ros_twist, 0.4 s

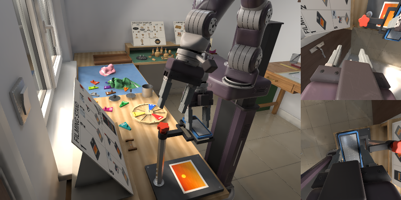R 314 323 278, 4 33 -94, 100 1 4, 58. L 450 385 413, 32 15 -93, -94 13 -30, 56. Base. Camera 657 814 688, -28 -83 -48, -95 30 4

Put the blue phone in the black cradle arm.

right_twist: {linear: {x: 0.000, y: -0.001, z: -0.015}, angular: {x: 0.00, y: 0.00, z: 0.00}}
right_gripper: {position: 0.048}
left_twist: {linear: {x: 0.000, y: 0.000, z: 0.000}, angular: {x: 0.00, y: 0.00, z: 0.00}}
left_gripper: {position: 0.056}
cmd_vel: {linear: {x: 0.000, y: 0.000}, angular: {z: 0.000}}
